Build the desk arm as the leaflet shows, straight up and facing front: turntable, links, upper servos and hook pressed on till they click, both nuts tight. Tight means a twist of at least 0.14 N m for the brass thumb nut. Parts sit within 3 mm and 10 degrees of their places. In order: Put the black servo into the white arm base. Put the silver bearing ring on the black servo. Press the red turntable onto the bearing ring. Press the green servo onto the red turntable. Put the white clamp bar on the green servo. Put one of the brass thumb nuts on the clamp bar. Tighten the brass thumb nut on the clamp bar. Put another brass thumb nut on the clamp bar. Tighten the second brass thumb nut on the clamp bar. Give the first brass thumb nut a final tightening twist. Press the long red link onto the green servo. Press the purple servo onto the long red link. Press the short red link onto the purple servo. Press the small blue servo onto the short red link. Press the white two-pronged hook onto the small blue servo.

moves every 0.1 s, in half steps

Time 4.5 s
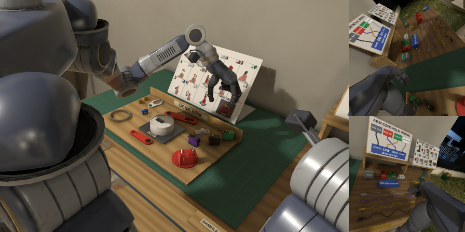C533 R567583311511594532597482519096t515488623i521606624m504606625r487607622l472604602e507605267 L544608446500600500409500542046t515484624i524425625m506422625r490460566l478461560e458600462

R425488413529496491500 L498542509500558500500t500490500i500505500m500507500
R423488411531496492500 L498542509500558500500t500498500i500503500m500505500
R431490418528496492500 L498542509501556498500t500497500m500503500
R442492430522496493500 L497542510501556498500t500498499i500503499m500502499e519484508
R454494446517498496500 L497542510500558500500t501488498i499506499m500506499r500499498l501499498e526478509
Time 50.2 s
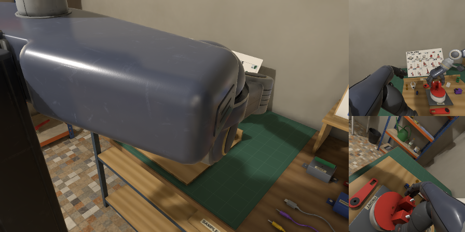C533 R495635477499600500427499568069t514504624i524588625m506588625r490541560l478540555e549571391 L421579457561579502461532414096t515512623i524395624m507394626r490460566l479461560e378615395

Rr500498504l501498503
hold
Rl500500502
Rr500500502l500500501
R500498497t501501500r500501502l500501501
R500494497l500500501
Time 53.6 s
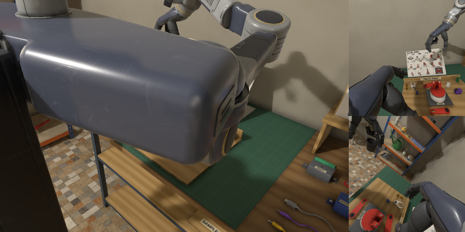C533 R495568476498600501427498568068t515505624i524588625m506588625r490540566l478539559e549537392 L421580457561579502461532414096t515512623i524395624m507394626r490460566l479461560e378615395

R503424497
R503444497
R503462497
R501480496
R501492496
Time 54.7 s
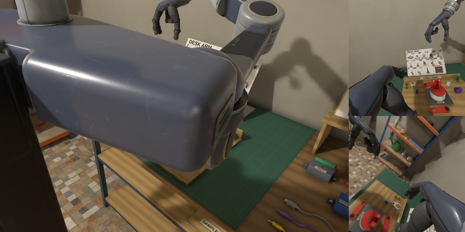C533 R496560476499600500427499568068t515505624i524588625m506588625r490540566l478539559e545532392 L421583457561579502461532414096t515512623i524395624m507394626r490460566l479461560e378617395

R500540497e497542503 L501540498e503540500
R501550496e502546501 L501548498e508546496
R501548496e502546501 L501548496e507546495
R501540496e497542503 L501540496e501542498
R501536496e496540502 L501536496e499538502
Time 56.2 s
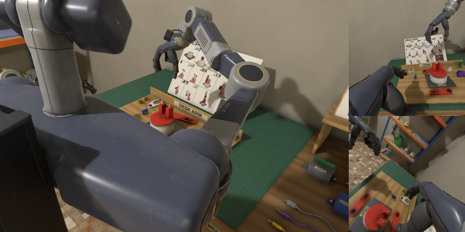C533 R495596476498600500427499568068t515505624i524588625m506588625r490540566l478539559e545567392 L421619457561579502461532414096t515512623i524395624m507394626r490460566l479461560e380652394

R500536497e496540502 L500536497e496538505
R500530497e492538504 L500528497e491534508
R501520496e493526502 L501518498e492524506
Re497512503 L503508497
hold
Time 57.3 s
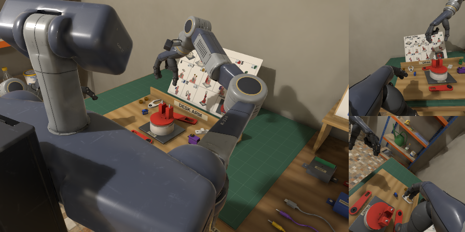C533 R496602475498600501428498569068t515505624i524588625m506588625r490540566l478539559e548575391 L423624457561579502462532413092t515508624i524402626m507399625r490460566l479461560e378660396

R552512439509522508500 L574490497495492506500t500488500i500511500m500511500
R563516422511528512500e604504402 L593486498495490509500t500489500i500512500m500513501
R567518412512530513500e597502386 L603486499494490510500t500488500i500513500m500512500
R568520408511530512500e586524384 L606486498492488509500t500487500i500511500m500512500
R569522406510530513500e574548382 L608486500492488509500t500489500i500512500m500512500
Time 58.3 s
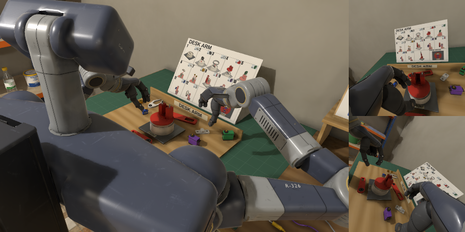C533 R533613430481594527481470593068t515505624i524589625m506588625r490540566l478539559e584594326 L478619458545589502477514404032t515477625i524430626m506430626r490460566l479461560e395634438

R571522410506530518500e477554360 L608502500495488509500t500498500i500501500m500501500r500501500
R571522410506530521500e459564363 L608510500495488509500r500501500
R569522409505530522500 L606518498495486509500i500499500r500500501
R568522411503528521500 L605522500495486509500e601464507
R569522412503528521500 L605524500495488509500e596464498
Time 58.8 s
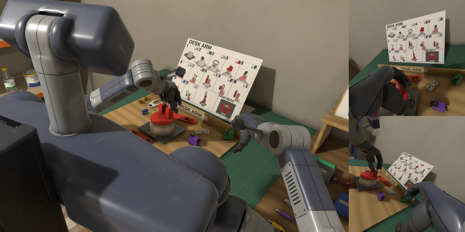C533 R552619406472588539516464592068t515505624i524588625m506588625r490540566l478539559e571613289 L509622458536593502488507401029t515475625i524431625m506431626r490460566l479461560e424621446

R569522412503528524500e412584428 L604524501495488509500e598470486
R562518421503524521500e420618480 L604524501495488509500e600472478
R553514435501518517500e437634531 L605526500495486509500e600470469
R539514451498514514500e456602546 L604528501496486507500e600468459
R526510467499510510500e473560535 L602530503496486507500e599466448
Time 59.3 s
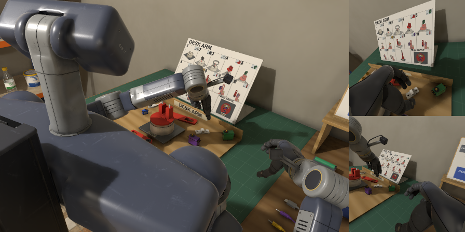C533 R568623387465580549541466584068t515505624i524589625m506588625r490540566l478539559e550642286 L538629458527596502501502400030t515475625i524431625m506431626r490460567l479461560e453612439

R512504479499506504500e489528519 L588534501496490507500
Re501508508 L565538500499494504500
L538538501499496502500
L516534503
L503524503
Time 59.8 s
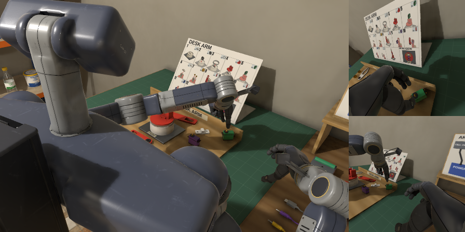C533 R570624384465579550544467583068t515505624i524589625m506588625r490540566l478539559e548646288 L555639458522598501507499400030t515475625i524431625m506431626r490460567l479461560e468608428

hold
hold
hold
hold
hold
R494498500 L494500500
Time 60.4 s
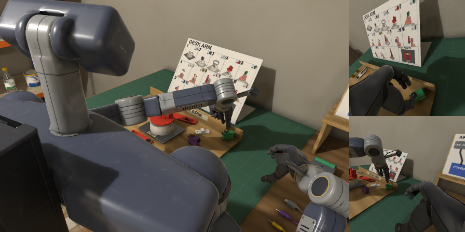C533 R570624384465580550544467584068t515505624i524589625m506588625r490540566l478539559e549646288 L555640459523597501507499400030t515475625i524431625m506431626r490460567l479461560e468609428

L493500502
hold
hold
hold
L500508497
L501520498501500498500
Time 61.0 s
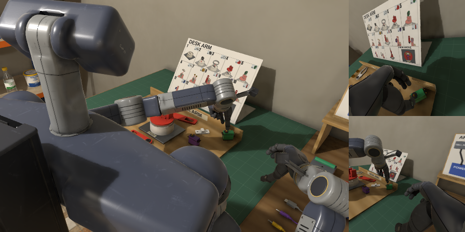C533 R570624384465580550544467584068t515505624i524589625m506588625r490540566l478539559e549646288 L555641459522597501507499400030t515475625i524431625m506431626r490460567l479461560e468609428

L503526500
L503524500
L504524498
L504522498
L501516498
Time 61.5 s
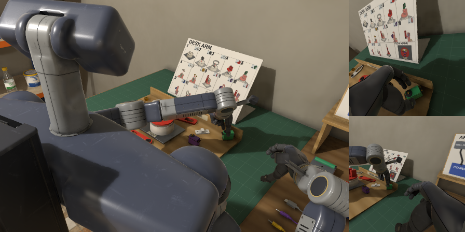C533 R570624384465580550544467584068t515505624i524589625m506588625r490540566l478539559e549646288 L556648459523597501506500400030t515475625i524431625m506431626r490460567l479461560e468612427

L499508502
L497504500
hold
hold
hold
Lt500494500i500504501m500506500
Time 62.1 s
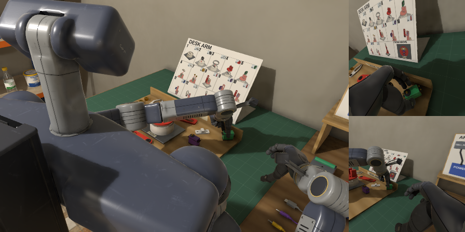C533 R570624384465580550544467584068t515505624i524589625m506588625r490540566l478539559e549646288 L557650459523597501507500400029t515475625i524431625m506431626r490460567l479461560e468613426

hold
Lt500494500i500505500m500506500
Lt500495500i500507500m500506500
Lt500500499i500507500m500501500
Lt500500499i500504499
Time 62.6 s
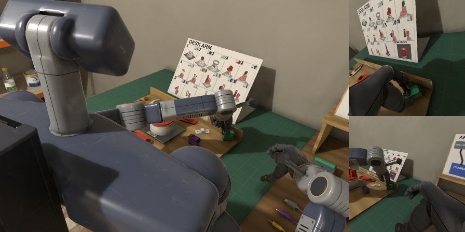C533 R570624384465580550544467584068t515505624i524589625m506588625r490540566l478539559e549646288 L557650459523597501507500400018t515471625i524439626m507438626r490460567l479461560e468613426

L498498499t500492498m500504498r500500499
Lt501485496i499503498m499507497r500500497l500500498
Lt502482495i499505498m499508497l501500497
Li499507498r500500497
Lr500500497l501500497
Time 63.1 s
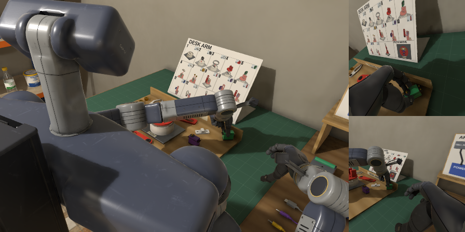C533 R570624384465580550544467584068t515505624i524589625m506588625r490540566l478539559e549646288 L557650459523597501507500400015t515468624i524438626m506438626r490460563l479461557e468613426

Lt501485496r500500497
Lr500500497l500500498
Lr500500497l500500498
hold
L496496499r500499497l500499498
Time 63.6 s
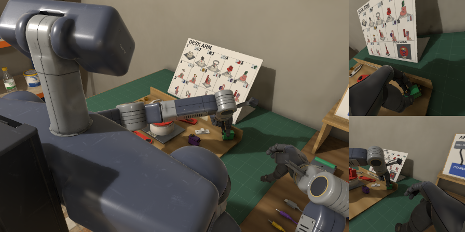C533 R570624384465580550544467584068t515505624i524589625m506588625r490540566l478539559e549646288 L557650459523597501507500400015t515468624i524438626m506438626r491460559l479461553e468613426

L496490499
L497482500
L498476499r499499499l500499499
L494460498504506498500
L484434497510516495500e475486529
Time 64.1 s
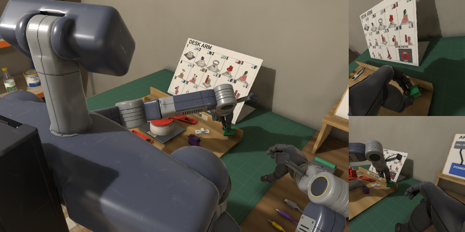C533 R570624384465579550544467584068t515505624i524589625m506588625r490540566l478539559e549646288 L556642459524597503503502400015t515468624i524438626m506438626r490459557l478459552e468611427

L473428498518528491500r500498499l500499499e449494548
L460442498526538488500
L450458497530544486500
L446466496532546487500
L446468493535544490500
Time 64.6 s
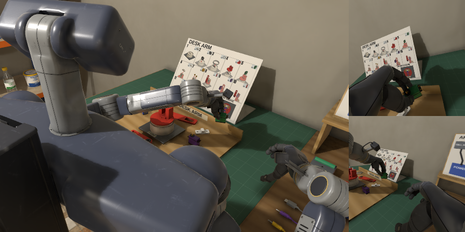C533 R570624384465580550544467584068t515505624i524589625m506588625r490540566l478539559e548646288 L545628459538591517468530410015t515468624i524438626m506438626r490457556l478458551e446616442

L444470492536544491500e398520531
L443470493538542493500e393516524
L441470495539542494500e392514516
R497500500 L441472495541540495500e393508509
L443474496542538497500e394502502
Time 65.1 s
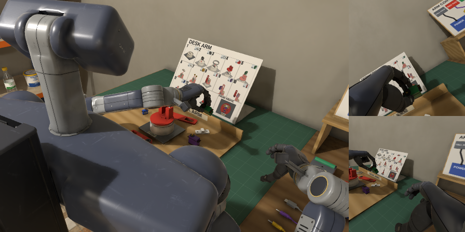C533 R570624384465579550544467584068t515505624i524589625m506588625r490540566l478539559e548646288 L530620458553579532441561447015t515468624i524438626m506438626r490457556l478458551e417620447

L441476495543538499500e395494494
L439482495544536501500e393486488
L439488495547534500500e395478482
L437496497546532502500e400470476
L437504497547530503500i498508497m500509496e405470469
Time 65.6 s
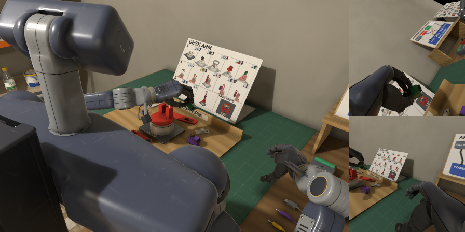C533 R570624385465579550544467584068t515505624i524589625m506588625r490540566l478539559e548646288 L514616458564562545431572499015t515468624i524438626m506438626r490457556l478458551e388616443

L437512497549528505500
L440520496549526507500
L442524498550524509500
L444528497552522510500
L444530497553520511500
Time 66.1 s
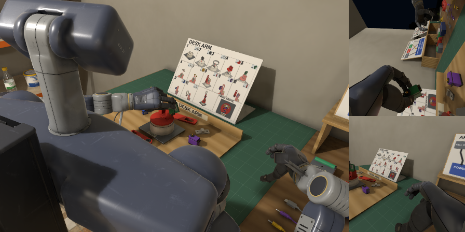C533 R570624385465580550544467584068t515505624i524589625m506588625r490540566l478539559e548646288 L498622457572542555431554548015t515469625i523439625m506439625r490457556l478458551e368611432

L443532499553518511500
L445532500553516511500
L446532502555512513500
L448532503554510514500
L458530509546508513500
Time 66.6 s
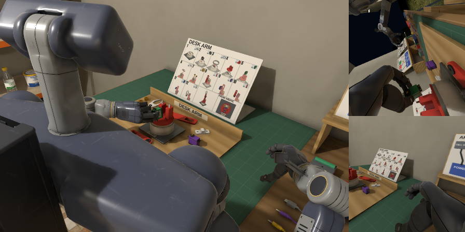C533 R569624385465580550544467584068t515505624i524589625m506588625r490540566l478539559e548646288 L483630457576520562435513575015t515469625i523439625m506439625r490457556l478458551e356612420

L475524523536504510500
L495516530523502507500
L512506529
L516500519
hold
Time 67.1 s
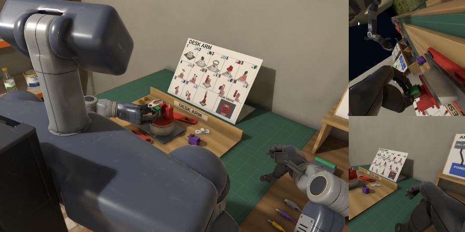C533 R570624385465580550544467584068t515505624i524589625m506588625r490540566l478539559e548646288 L483633464576514563436500577015t515469625i523439625m506439625r490457556l478458551e358614422

L500498500500500500500
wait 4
L500498497
hold
hold
hold
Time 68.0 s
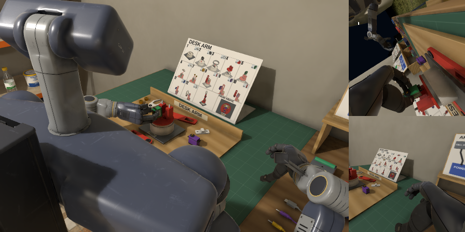C533 R570624385465580550544467584068t515505624i524589625m506588625r490540566l478539559e548646288 L483633464576514563436500577015t515469625i523439625m506439625r490457556l478458551e358614422

L508498506501500498500
L515498513
L514498512501498498500
L508498506
L500498503
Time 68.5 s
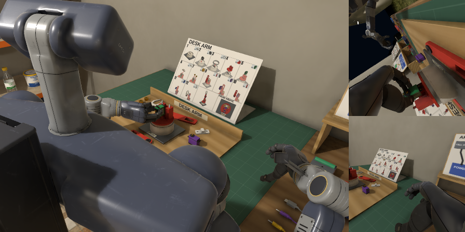C533 R570624385465580550544467584068t515505624i524589625m506588625r490540566l478539559e548646288 L486633467576513564436500576015t515469625i523439625m506439625r490457556l478458551e361615425

L497498503502496501500
L500500500502490501500
L504500495500486500500
L505498494500484500500
L507498495500484500500
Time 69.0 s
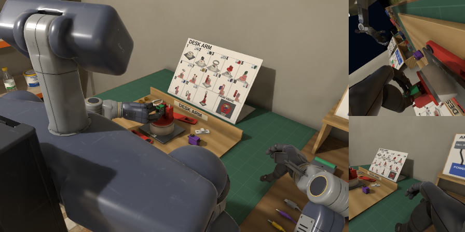C533 R570624385465580550544467584068t515505624i524589625m506588625r490540566l478539559e548646288 L487633467568513572427499569015t515469625i523439625m506439625r490457556l478458551e361615424

hold
L503500500i499507498m499508497
L504500501
L503498503
L502498501
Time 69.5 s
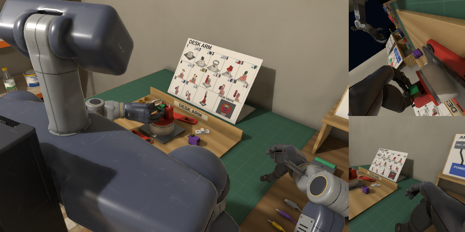C533 R570624385465580550544467584068t515505624i524589625m506588625r490540566l478539559e548646288 L488633468566513574426499567015t515469625i523438625m506439625r490457556l478458551e362615426

hold
hold
L505498504
L511498509503500500500
L511498512
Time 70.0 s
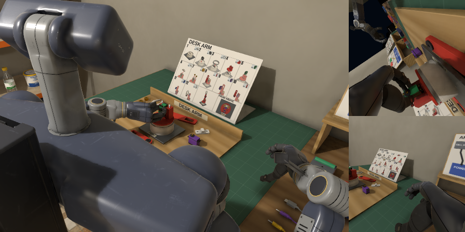C533 R569624385465580550544467584068t515505624i524589625m506588625r490540566l478539559e548646288 L490633469566513574426498567015t515469625i523438625m506439625r490457556l478458551e363615427

L509498511
L506498505
L502500501
L500504500
L500508500
